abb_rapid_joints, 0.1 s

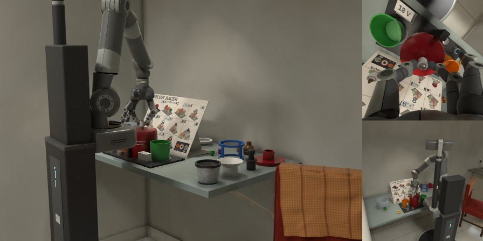R joints 26 5 63 132 -19 53 -101, 351 214 918, -2 2 -100, -61 79 3, 21, tips 0 -23 175, 30 96 176, 0 21 177, -30 95 176. Torso joints 674. Base. Camera -757 -1759 1317, 55 82 -17, 83 -56 -1
MoveAbsJ [25.5,5.4,62.7,132.3,-18.8,53.2,-101.3], vmax, fine, tool0;
g_MoveTo 21.3;
Set_thumb [0.0,-23.5,175.4];
Set_index [30.3,95.7,175.7];
Set_middle [0.0,21.2,177.5];
Set_ring [-30.3,95.2,176.3];
Set_torso [673.8];
Set_base [0.0,0.0,0.0];

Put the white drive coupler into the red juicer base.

MoveAbsJ [21.8,7.7,59.4,133.2,-20.8,50.5,-98.1], vmax, fine, tool0;
g_MoveTo 6.5;
Set_thumb [0.0,-12.9,171.7];
Set_index [30.3,95.4,175.8];
Set_middle [0.0,4.8,171.5];
Set_ring [-30.3,95.6,176.3];
